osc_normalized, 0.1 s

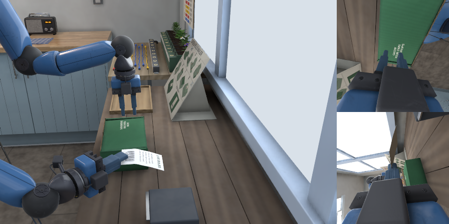R 508 -172 993, 76 65 0, 0 0 -100, 0. L 530 133 993, 3 0 -100, -100 0 -3, 28. Base. Camera 547 -899 1447, 11 91 -41, 99 -12 -1

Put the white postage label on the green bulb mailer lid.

[-0.041, 0.139, 0.007, -0.005, 0.005, 0.012, 1.00, 0.000, 0.000, 0.000, 0.000, 0.000, 0.000, 0.40, 0.000, 0.000, 0.000]
